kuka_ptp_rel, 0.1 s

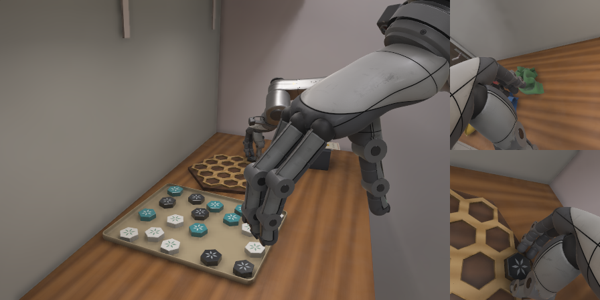R joints -30 74 22 75 -135 62 -111, 296 -853 36, 0 0 -100, 6 -100 0, 42, tips 14 21 134, 26 79 135, 7 79 136, -11 45 62. L joints 87 41 -64 119 61 -98 92, 613 5 351, 0 0 -100, -100 0 0, 104, tips 9 10 133, 25 -112 135, 6 -113 135, -11 -113 131. Torso joints 777. Base. Camera 793 254 514, -31 -88 -36, -95 32 4

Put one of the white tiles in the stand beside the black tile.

R: PTP_REL {A1 -0.13, A2 0.10, A3 0.11, A4 0.08, A5 0.10, A6 0.06, A7 0.02}
R: GRIP(44.4)
R: SET_ring({ring_x 0.0, ring_y -1.0, ring_z 4.1})
